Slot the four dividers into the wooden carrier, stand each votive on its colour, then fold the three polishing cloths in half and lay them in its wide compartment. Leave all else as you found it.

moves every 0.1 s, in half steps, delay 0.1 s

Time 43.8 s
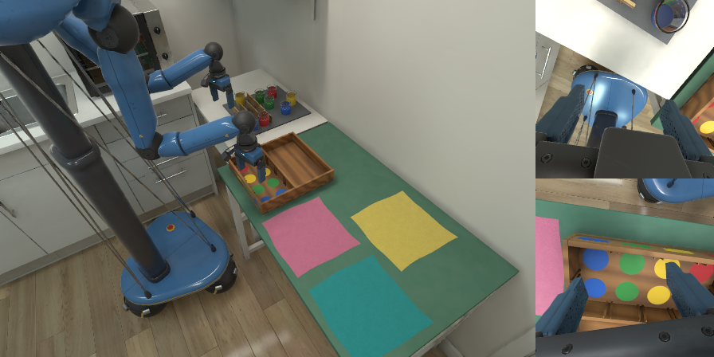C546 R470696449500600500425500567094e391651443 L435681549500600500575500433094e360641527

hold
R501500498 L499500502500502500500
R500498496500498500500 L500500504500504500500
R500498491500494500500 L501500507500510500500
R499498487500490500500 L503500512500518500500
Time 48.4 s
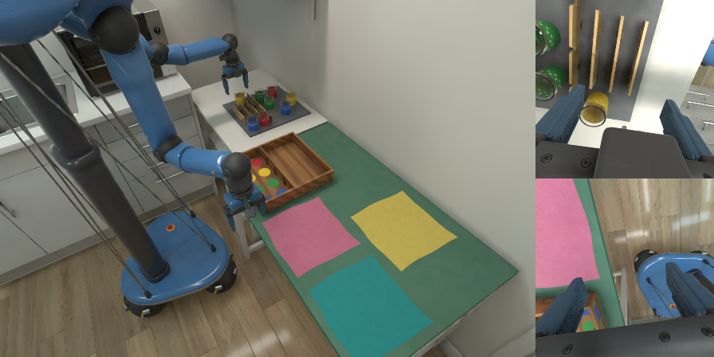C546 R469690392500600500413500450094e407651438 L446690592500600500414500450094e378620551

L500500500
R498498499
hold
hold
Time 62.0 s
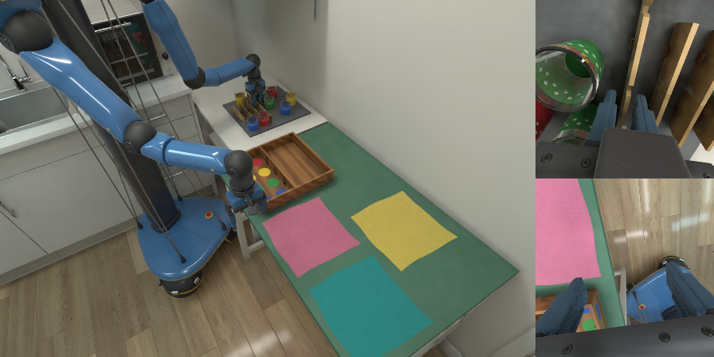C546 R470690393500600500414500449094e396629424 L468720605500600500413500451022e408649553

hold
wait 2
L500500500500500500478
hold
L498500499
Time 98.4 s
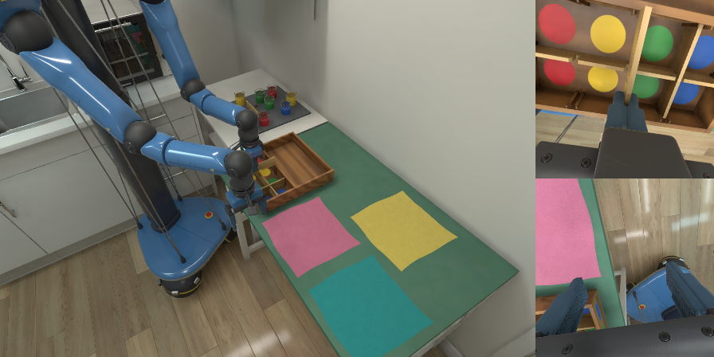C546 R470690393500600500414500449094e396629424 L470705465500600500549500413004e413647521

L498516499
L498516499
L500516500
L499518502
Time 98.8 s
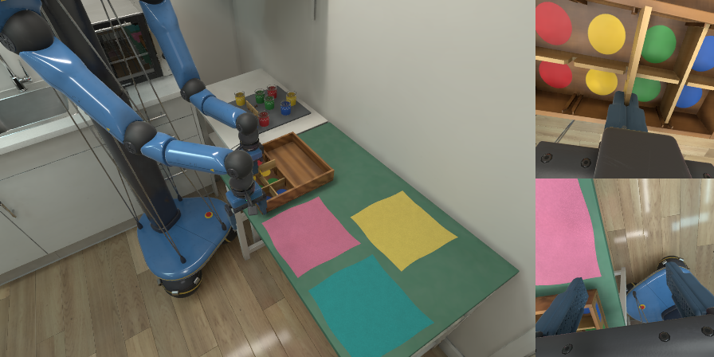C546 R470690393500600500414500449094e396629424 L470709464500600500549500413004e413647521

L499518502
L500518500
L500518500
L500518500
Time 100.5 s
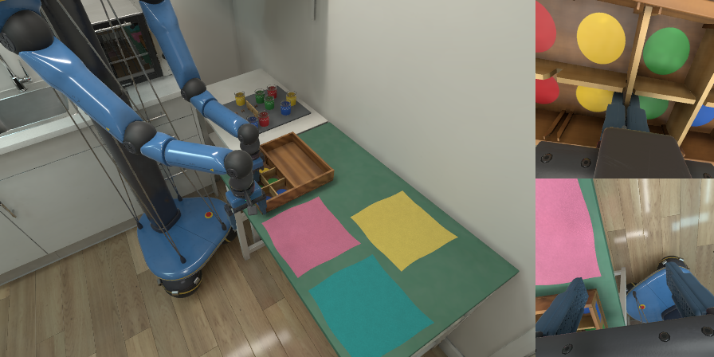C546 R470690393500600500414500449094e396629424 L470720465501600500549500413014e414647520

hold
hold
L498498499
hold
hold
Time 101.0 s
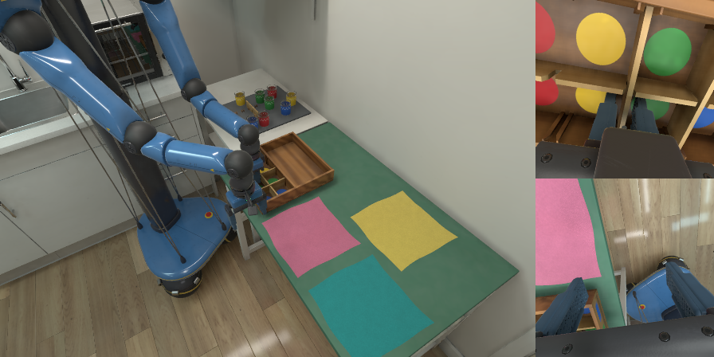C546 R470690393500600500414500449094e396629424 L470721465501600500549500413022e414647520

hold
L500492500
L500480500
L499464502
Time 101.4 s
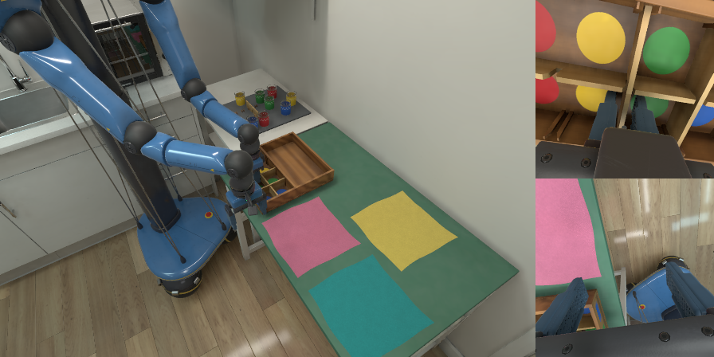C546 R470690393500600500414500449094e396629424 L470720464501600500549500413022e414647520

L499450502
L499442502
L500440504
L501448522502506501500
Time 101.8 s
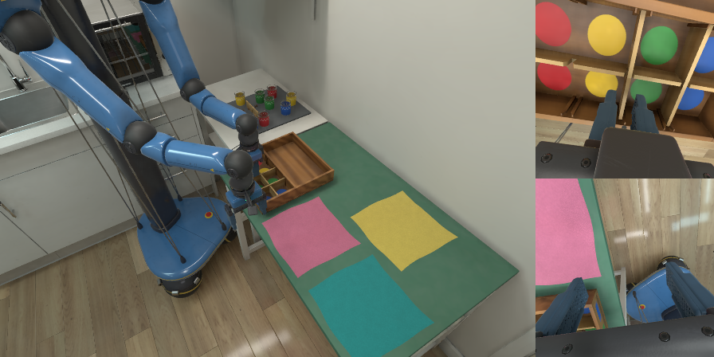C546 R470690393500600500414500449094e396629424 L470708465501600500549499413022e413647522

L503460543502516501500
L505478568500524500500
L508492586500530500500
L508500595502534501500
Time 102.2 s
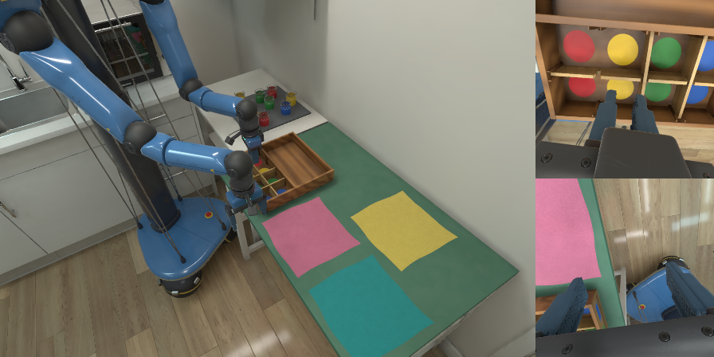C546 R470690393500600500414500449094e396629424 L471701476501600500537499407022e410649527

L508500595502534501500
L506500595500534500500
L506502595500534500500
L508502595503534499500
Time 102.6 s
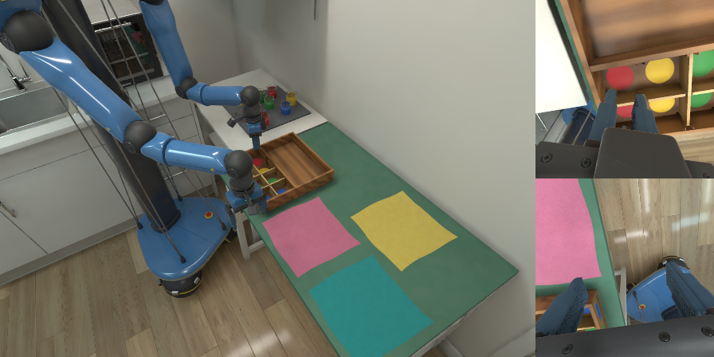C546 R470690393500600500414500449094e396629424 L472701497500600499511499401022e403651535

L507500597503532499500
L508500595502532501500
L508500595500534500500
L508500595501534498500
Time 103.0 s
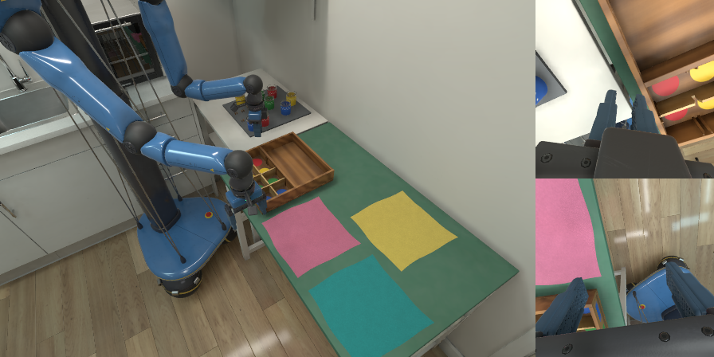C546 R470690393500600500414500449094e396629424 L474701516500600500489500401022e398651540

L507500597503534499500
L506500596503534499500
L504500596503534499500
L499500596503534499500
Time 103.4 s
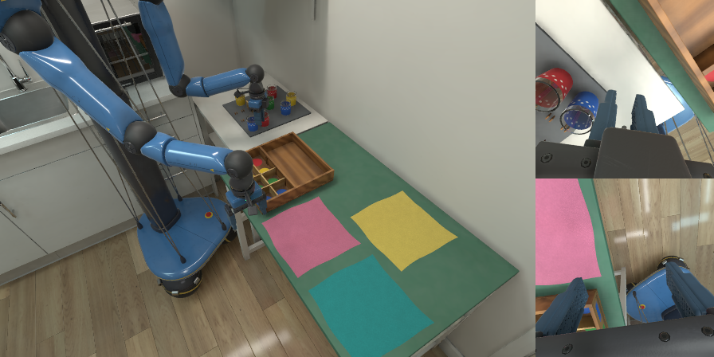C546 R470690393500600500414500449094e396629424 L475701537500600499464499407022e395651541

L495500596502534501500
L490500596502532501500
L487500595503530499500
L479500593503526499500
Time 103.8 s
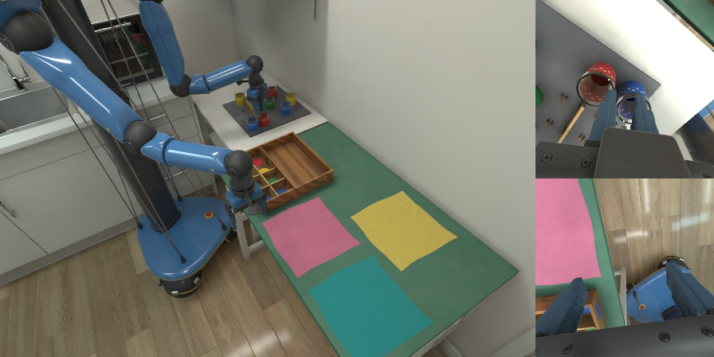C546 R470690393500600500414500449094e396629424 L473701561500600499439500421022e396651541

L474500594502526501500
L470500592502526501500
L467500590502524501500
L465502589502524501500
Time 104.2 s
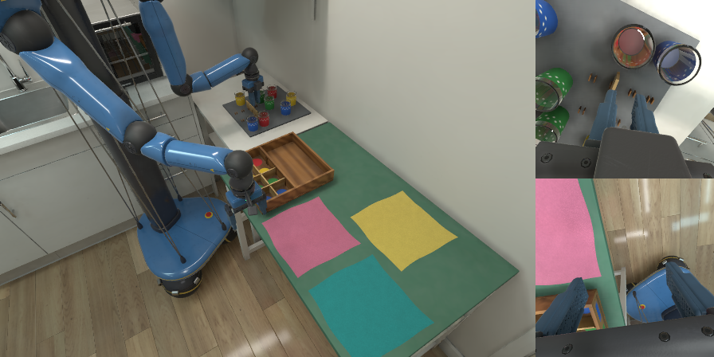C546 R470690393500600500414500449094e396629424 L467701581500600500424500435022e397651543

L466502583502524501500
L471510570503522499500
L478520554503518499500
L487534534502510501500
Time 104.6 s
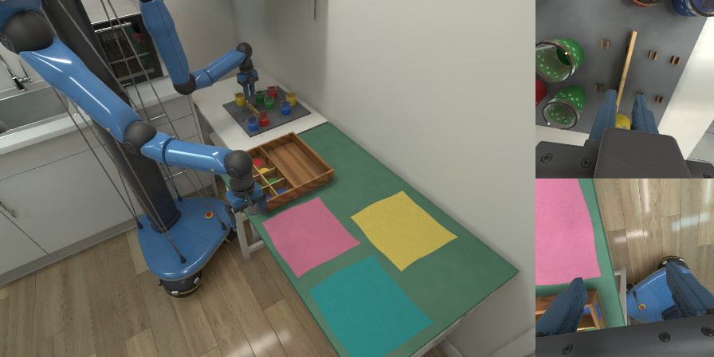C546 R470690393500600500414500449094e396629424 L460703597501600500414501449022e399651545

L495542517
L499546508
L499546502
L500546500
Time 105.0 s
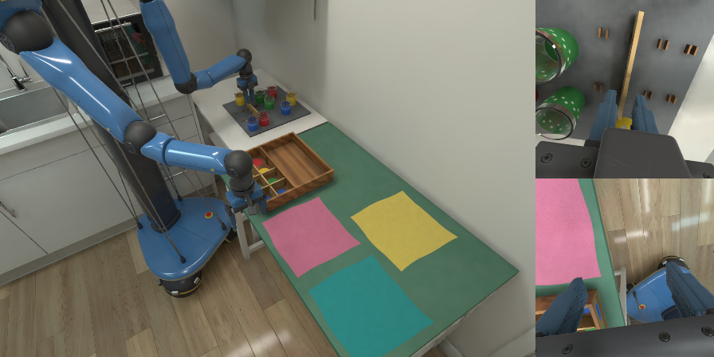C546 R470690393500600500414500449094e396629424 L458711601500600500413500451022e400651546

L500542500
L500532500
L500522500
L500510500
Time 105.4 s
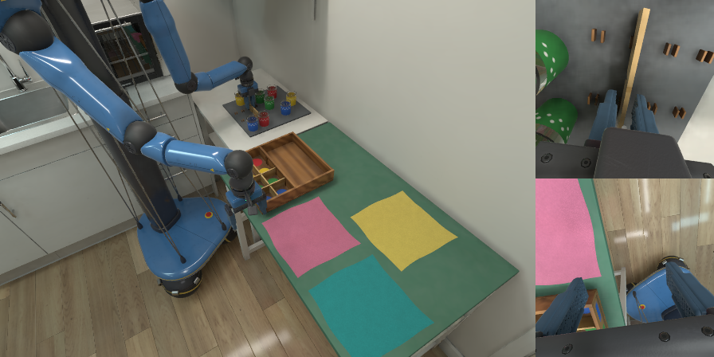C546 R470690393500600500414500449094e396629424 L458720601500600500413500451022e400651547

hold
hold
L500500500500500500478
hold
hold
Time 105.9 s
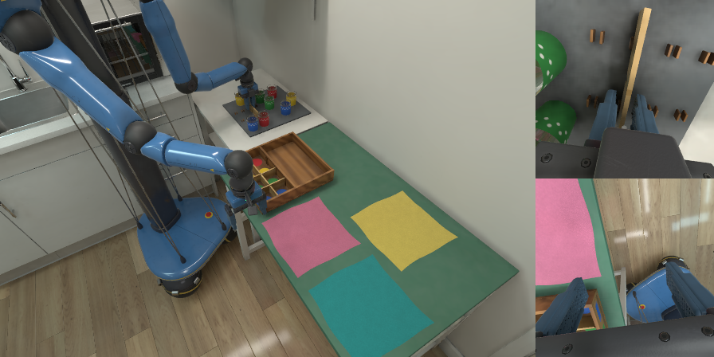C546 R470690393500600500414500449094e396629424 L458721601500600500413500451022e400651547

hold
hold
hold
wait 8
L498490499
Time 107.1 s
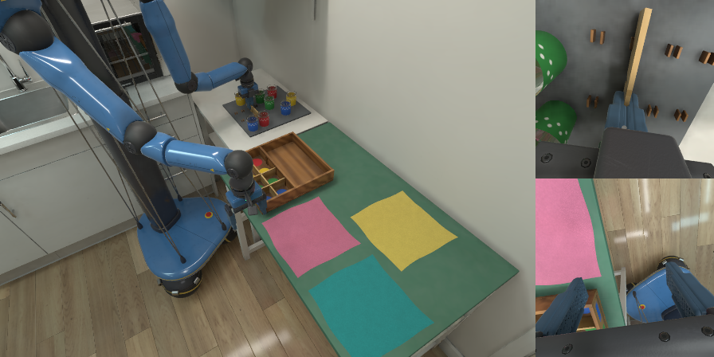C546 R470690393500600500414500449094e396629424 L459721601500600500413500451004e400651547

L498480499
L500466500
L500452500
L500446500
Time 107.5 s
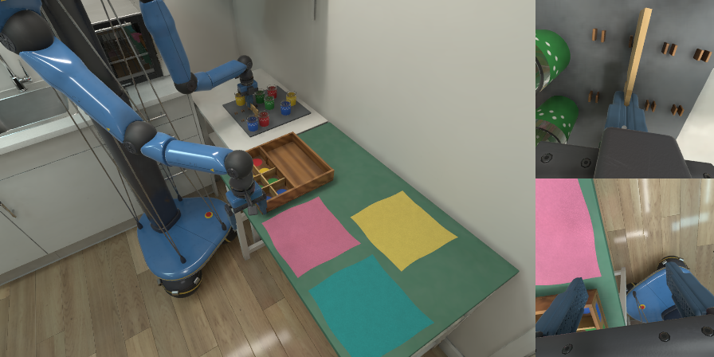C546 R470690393500600500414500449094e396629424 L458717601500600501413501451004e400651546

L500444500
L500444500
L501444498
L504450486498496499500
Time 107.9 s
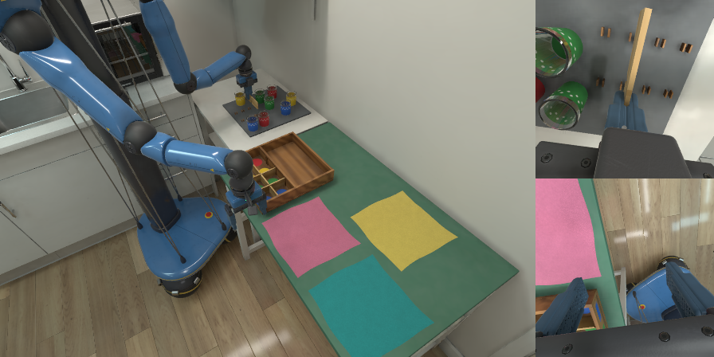C546 R470690393500600500414500449094e396629424 L458705601500600501413501451004e399651546

L510460472498488499500
L519478447499480502500
L529492425499472502500
L532498413500466500500
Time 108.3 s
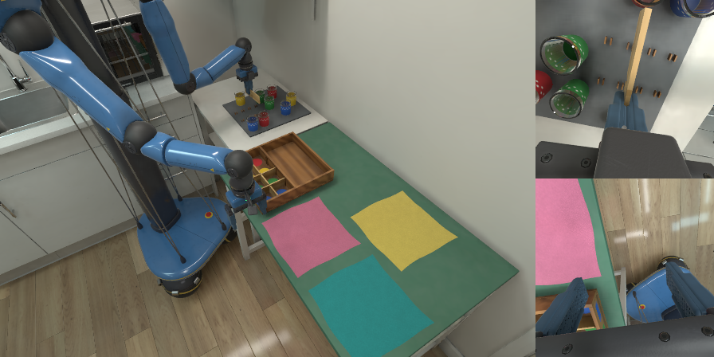C546 R470690393500600500414500448094e396629424 L460696596501600500416501446004e399651545

L532500412498464499500
L530500408498466499500
L526500406498466499500
L520500406498464499500
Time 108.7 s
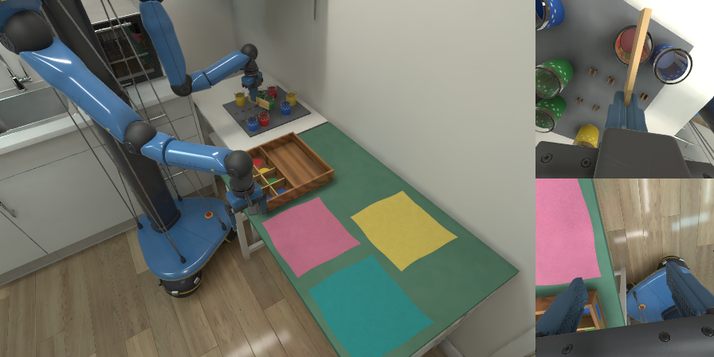C546 R470690393500600500414500449094e396629424 L468696575500600501435501424004e396651542

L513500405498464499500
L507500405498464499500
L500500406498464499500
L494502405498464499500
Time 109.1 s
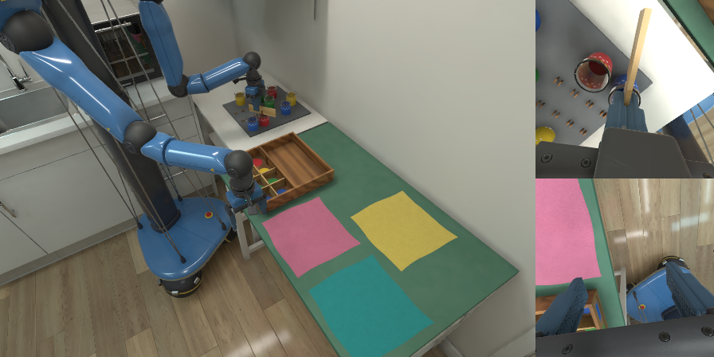C546 R470690393500600500414500448094e396629424 L472696554500600501458501409004e394652541

L492502405498464499500
L487500405497464501500
L483500405497464501500
L483500405498464499500
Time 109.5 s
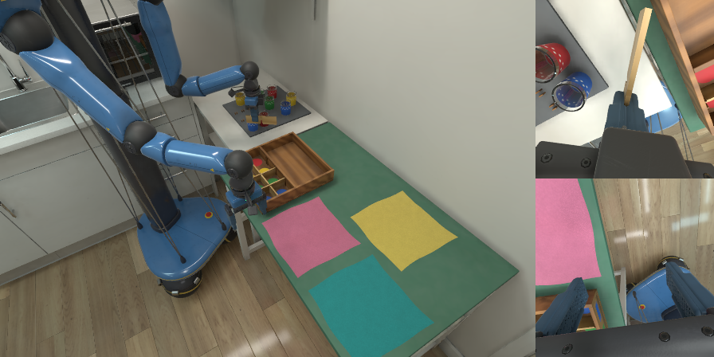C546 R470690393500600500414500449094e396629424 L470696535500600501481501402004e392651541

L484500403498464499500
L484500403497464501500
L483500405497464501500
L483500405498464499500
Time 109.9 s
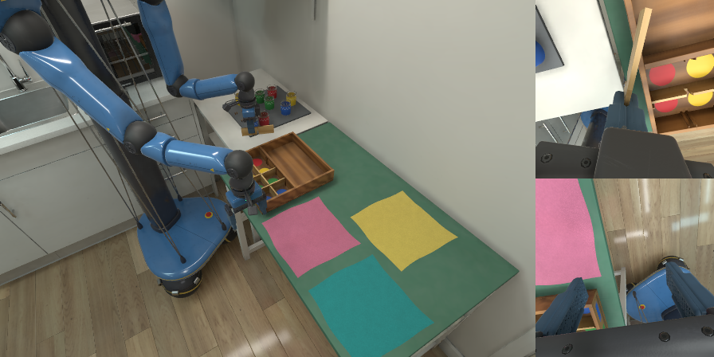C546 R470690393500600500414500449094e396629424 L466696512500600501511501401004e393652541

L483502405498464499500
L483502409497466501500
L486502417497470501500
L491508437500476500500
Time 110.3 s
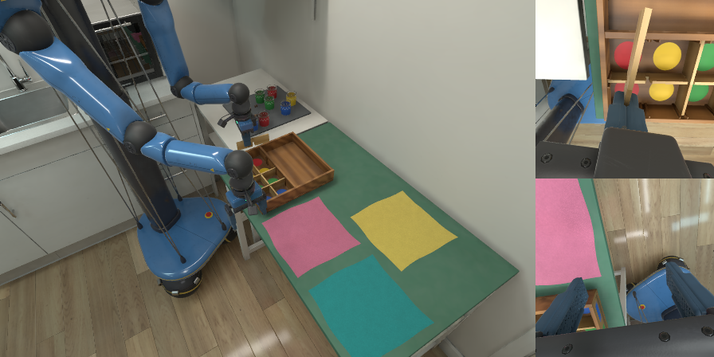C546 R470690393500600500414500448094e396629424 L462696491501600501538500407004e399651537

L494518458500484500500
L496530479497492501500
L498536490
L499530497
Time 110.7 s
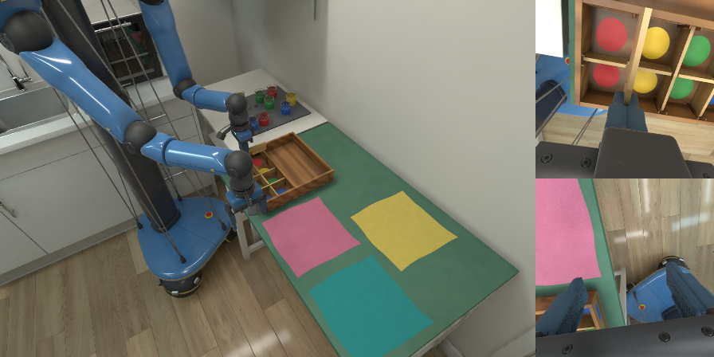C546 R470690393500600500414500449094e396629424 L461700481500600500549500413004e402651534

L500520500
L500510500
hold
L500500500
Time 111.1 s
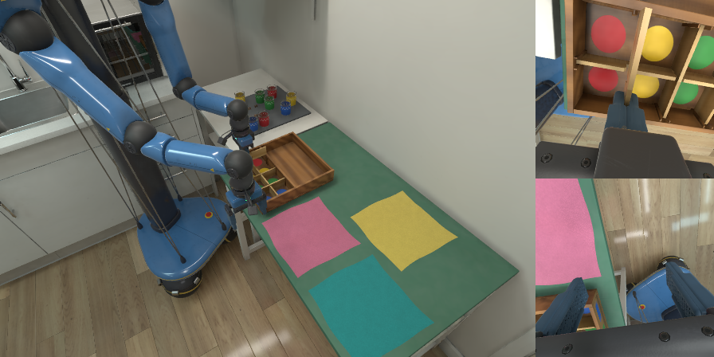C546 R470690393500600500414500448094e396629424 L461705481500600500549500413004e401651534

hold
hold
L500506500
L500512500
L500516500
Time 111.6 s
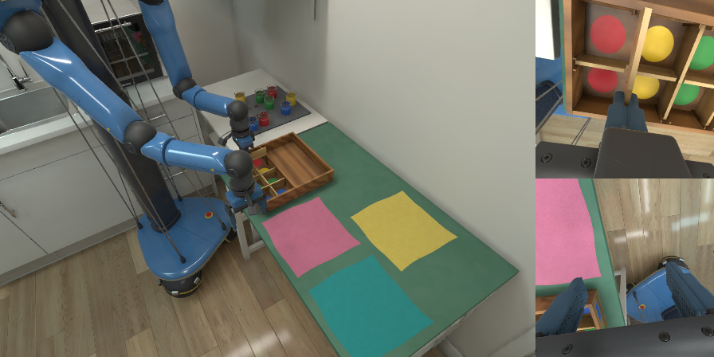C546 R470690393500600500414500449094e396629424 L461706481500600500549500413004e401651534

L500516500
L499518502
L499518502
L498518499
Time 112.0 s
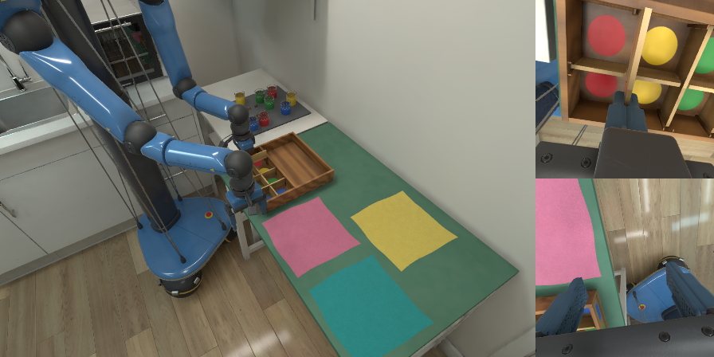C546 R470690393500600500414500449094e396629424 L461710481500600500549500413004e401651534

L498518499
L500518500
L500518500
L500518500
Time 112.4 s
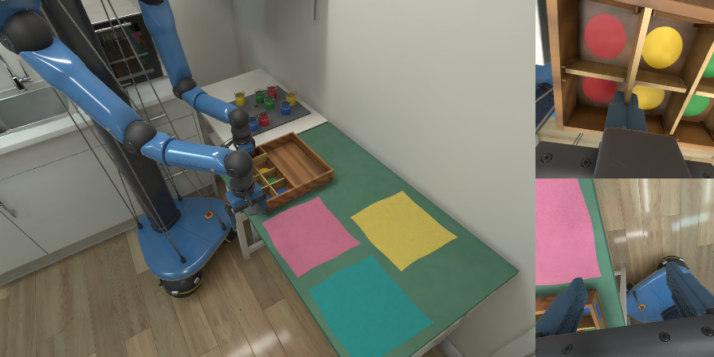C546 R470690393500600500414500449094e396629424 L461715481500600500549500413004e401651534

L500518500
L500518500
L500516500
L500514500
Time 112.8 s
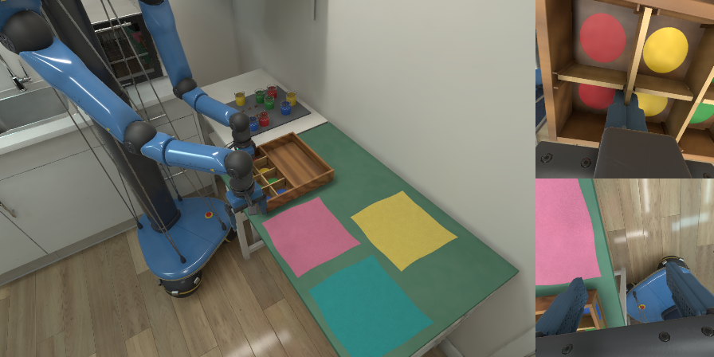C546 R470690393500600500414500449094e396629424 L461719481500600500549500413004e402651534

L500512500
L500508500
hold
hold
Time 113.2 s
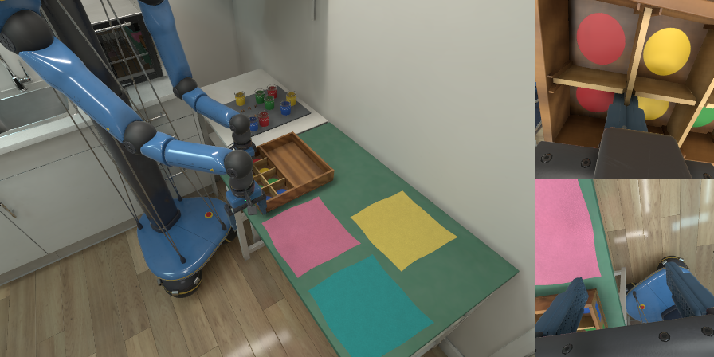C546 R470690393500600500414500448094e396629424 L461720480500600500549500413004e402651533

hold
L499506502500500500518
hold
hold
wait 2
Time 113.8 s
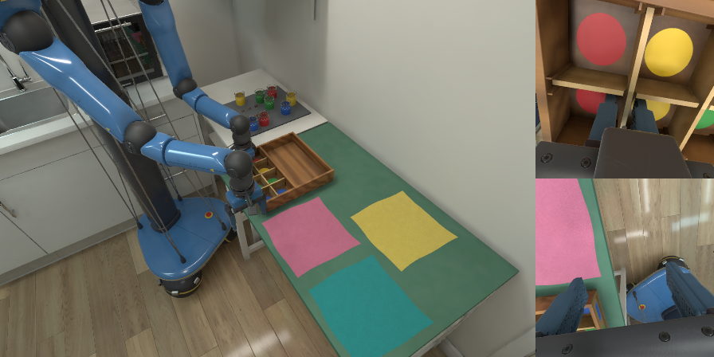C546 R470690393500600500414500449094e396629424 L461721481500600500549500413022e402651533

hold
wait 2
L500492500
L500482500
L500466500
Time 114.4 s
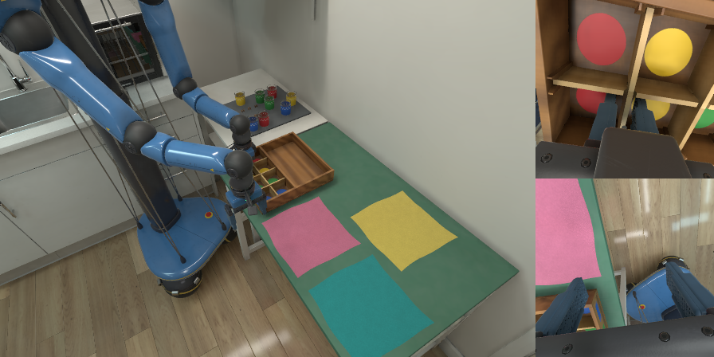C546 R470690393500600500414500449094e396629424 L461721481500600500549500413022e402651534

L498452499
L498442499
L499438502
L500438509
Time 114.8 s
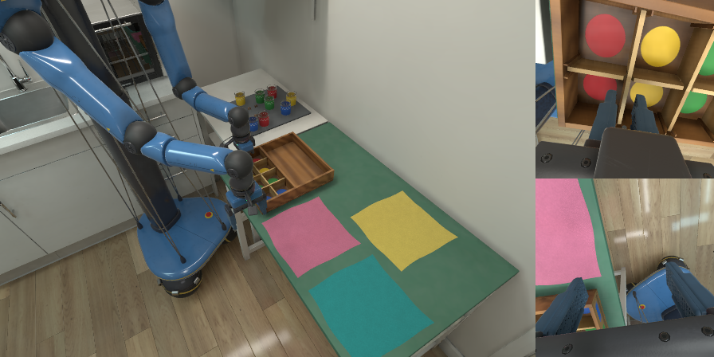C546 R470690393500600500414500448094e396629424 L461711480500600500549499413022e401651534

L500444520502500501540
L500464544502504501540
L502484571500508500540
L503496589500508500540
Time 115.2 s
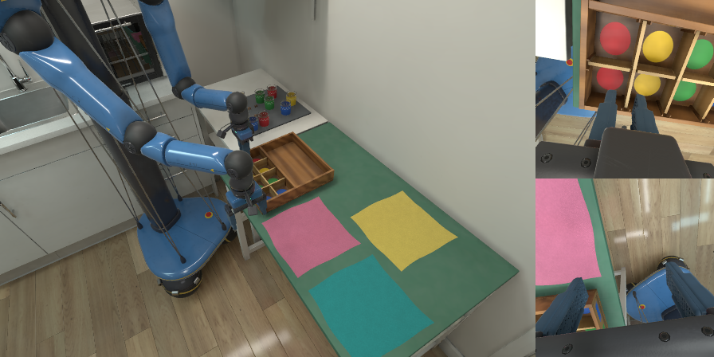C546 R470690393500600500414500449094e396629424 L461700484500600500549500413022e400651536

L505500594500508500540
L505500594500510500500
L503500593503510499500
L503500593503510499500
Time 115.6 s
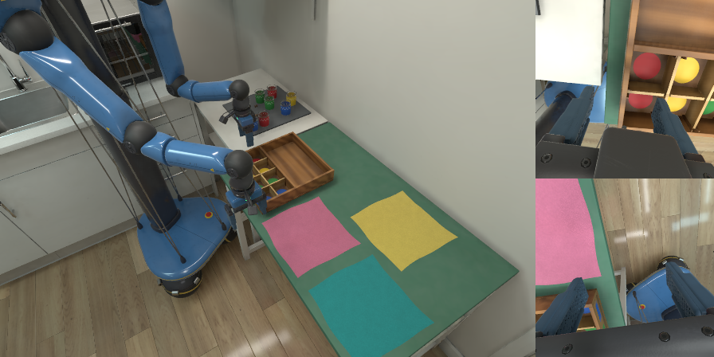C546 R470690393500600500414500448094e396629424 L462699503500600499543499410072e391651542

L505500594503508499500
L504500596502508501500
L504500596500510500500
L504502596501510498500
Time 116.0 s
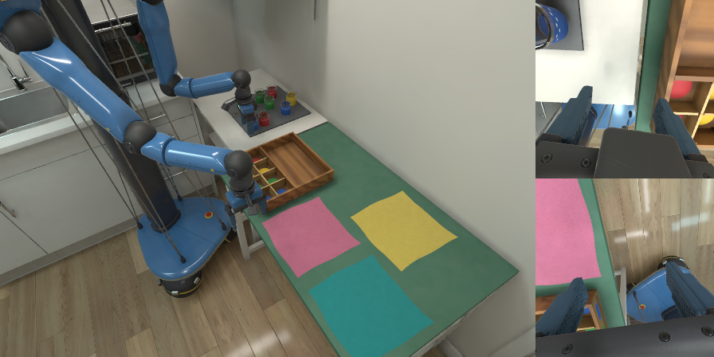C546 R470690393500600500414500449094e396629424 L462698526500600500536500407076e385651543

L505502594503508499500
L505500592503508499500
L504502585503508499500
L504510570502508501500
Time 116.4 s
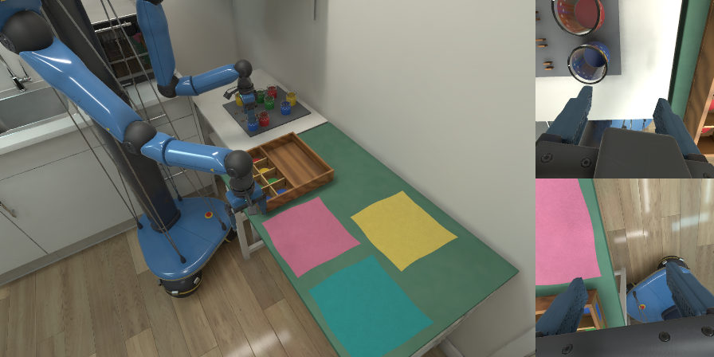C546 R470690393500600500414500449094e396629424 L463698544500600499530499405076e384651540

L503520552502506501500
L502530531
L500538515
L500542504
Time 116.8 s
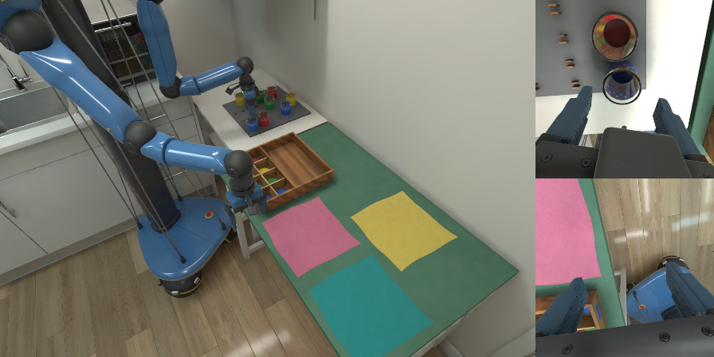C546 R470690393500600500414500449094e396629424 L463703558500600499525499403076e386651539

L500540500
L500530500
L500520500
L500510500
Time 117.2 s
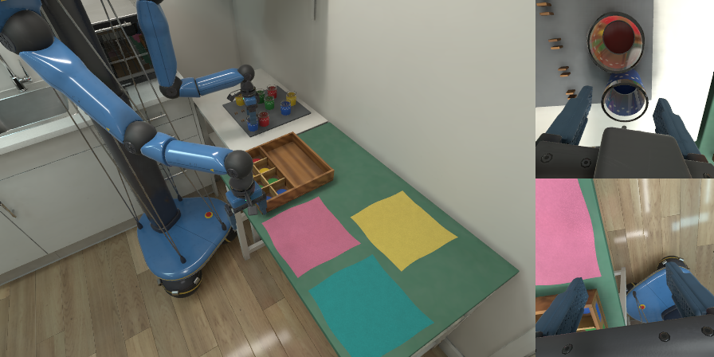C546 R470690393500600500414500449094e396629424 L463710559500600500525500403076e386651539

hold
hold
L500500500500500500495
hold
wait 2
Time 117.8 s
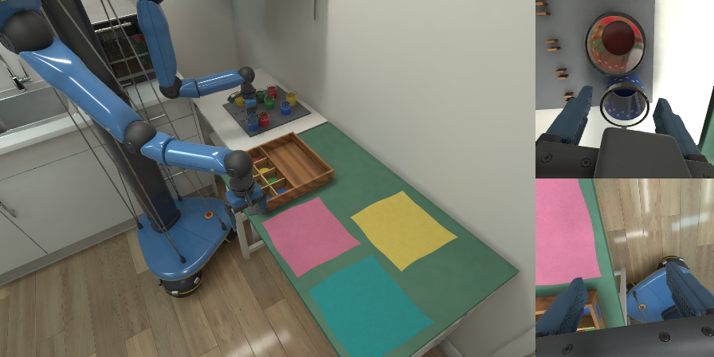C546 R470690393500600500414500449094e396629424 L463712559500600500525500403076e386651539

L500498500500500500495
L500498500500500500495
L500500500500500500495
L498500499500500500495
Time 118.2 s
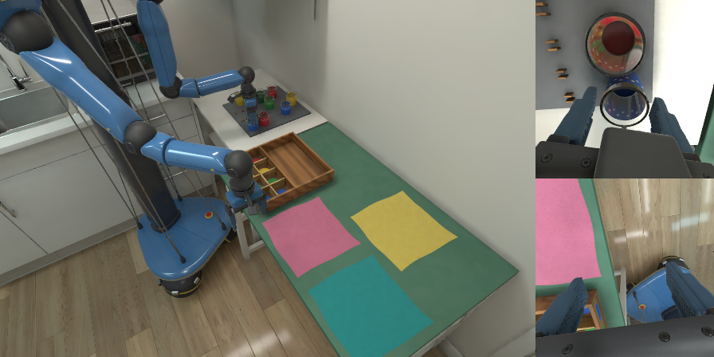C546 R470690393500600500414500449094e396629424 L463712559500600500525500403066e386651539

L498500499500500500495
L500500500500500500495
L500500500500500500495
L500498500500500500495
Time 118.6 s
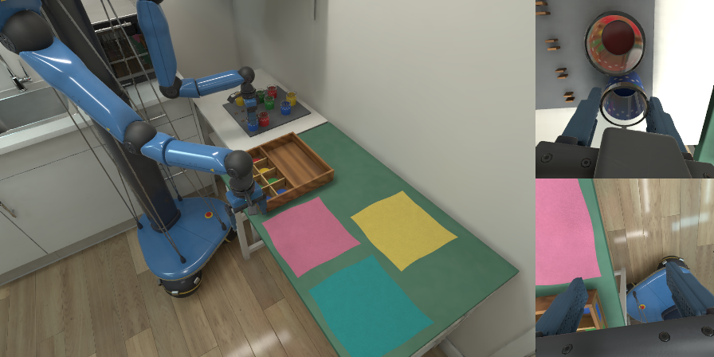C546 R470690393500600500414500449094e396629424 L463712559500600500525500403056e386651539

L500498500500500500495
hold
L500500500500500500495
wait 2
L499492502
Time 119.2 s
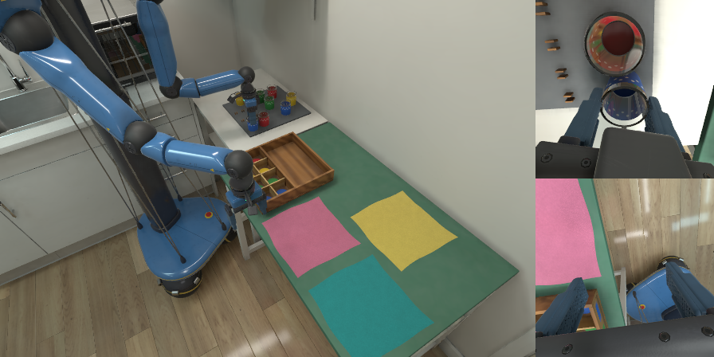C546 R470690393500600500414500449094e396629424 L463712559500600500525500403053e386651539

L499482502
L500470500
L500458500
L500452500
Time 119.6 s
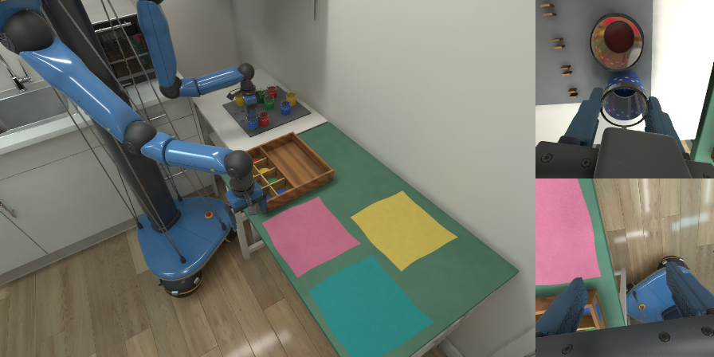C546 R470690393500600500414500449094e396629424 L463708559500600500525500403053e386651539

L498450499
L498448499
L501450498
L506456487500502500500
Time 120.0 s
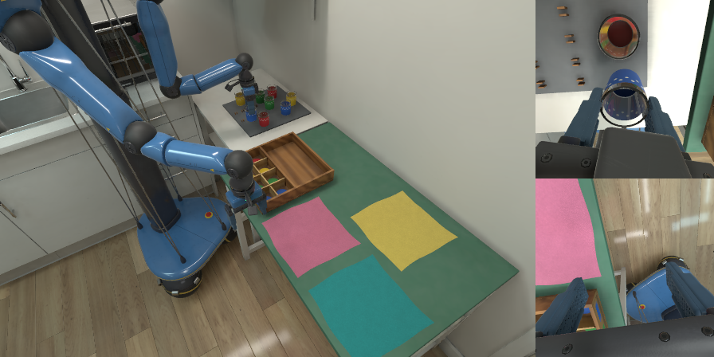C546 R470690393500600500414500449094e396629424 L463698559500600500525500403053e386651539

L508464471500504500500
L515478450500506500500
L521492433500510500500
L521500422500512500500
